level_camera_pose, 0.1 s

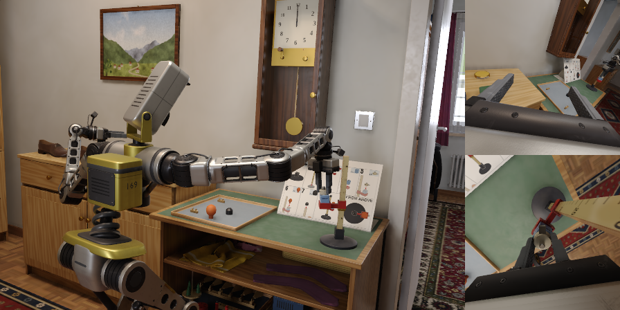R 360 365 1510, 10 100 -1, 65 -7 -76, 32. L -504 244 1932, 93 7 36, 36 -4 -93, 110. Base. Camera 570, 1 16 99, 100 -4 0
R590591628510600499565493424032 L374561733593507536536496407110 B500500500

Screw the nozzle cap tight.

R590592627511599499565492424072
